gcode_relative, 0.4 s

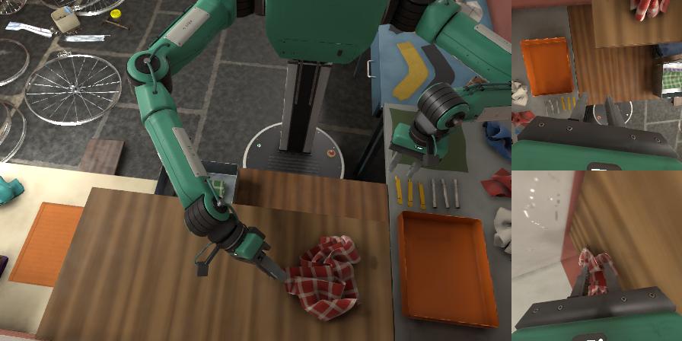R 834 -51 477, 37 75 -55, -24 -49 -84, 28. L 549 226 500, 17 -5 -98, -26 -97 1, 34. Base. Camera 1003 -68 1277, -46 -7 -88, -13 99 -1

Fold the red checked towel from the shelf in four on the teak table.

T1 G91 G1 X23.3 Y19.0 Z-12.2 A-2.1 B1.0 C2.7 S27.7
T2 G91 G1 X0.4 Y0.4 Z-0.2
